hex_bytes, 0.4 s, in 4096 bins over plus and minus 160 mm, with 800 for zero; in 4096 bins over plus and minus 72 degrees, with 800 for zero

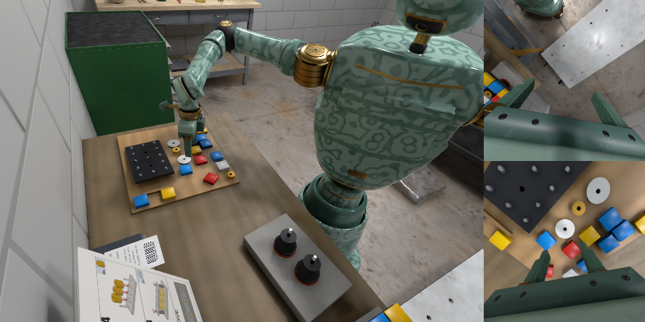R -129 543 663, -3 100 -1, 8 1 100, 58. L 612 368 142, 0 100 0, 92 0 -40, 110. Base. Camera 625, 5 67 74, 100 -7 0

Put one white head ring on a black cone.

B19AEA8C68097D28C179F800800800800800800000800800800
